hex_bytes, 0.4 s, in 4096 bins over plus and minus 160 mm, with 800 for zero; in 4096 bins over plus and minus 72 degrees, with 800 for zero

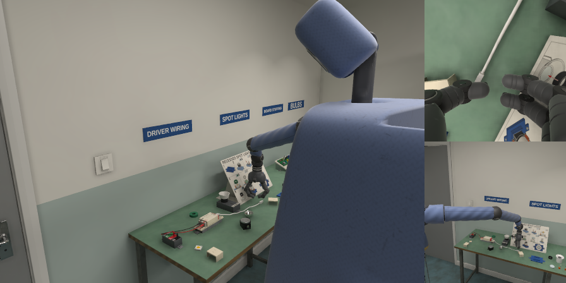R 263 746 1677, -1 100 1, -92 -1 39, 16, tips 0 -20 158, 15 19 160, -15 19 160. Base. Camera 1584, 0 22 98, 100 2 0

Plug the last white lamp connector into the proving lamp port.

8CC7338DE8037FF920E40800800800800800800800800800800800800
